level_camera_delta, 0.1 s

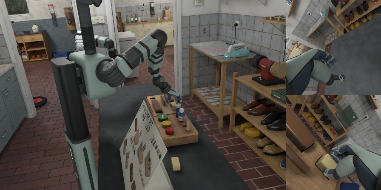R 148 633 1318, 1 100 -1, 98 -1 19, 29, tips 12 15 105, 18 57 106, 3 57 105, -11 56 103. L -164 525 1698, 0 100 0, -67 0 -74, 41, tips 13 -13 105, 17 -66 105, 3 -66 106, -10 -66 102. Base. Camera 728, -3 39 92, 100 8 0

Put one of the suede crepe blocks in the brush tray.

R500503500500500500485t500513498i500494499m500497499r500497499 L500500500500500500501t500501500i500500500m500500500r500501500 B500500500
